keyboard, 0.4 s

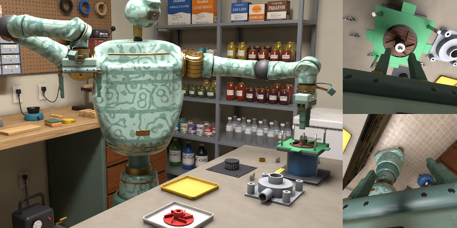R -309 161 1294, 0 100 0, -98 0 -22, 110. L 496 294 1400, -1 100 0, -59 0 -81, 38. Base. Camera 493, 0 18 98, 100 0 0

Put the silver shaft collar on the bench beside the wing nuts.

L> f20 s2
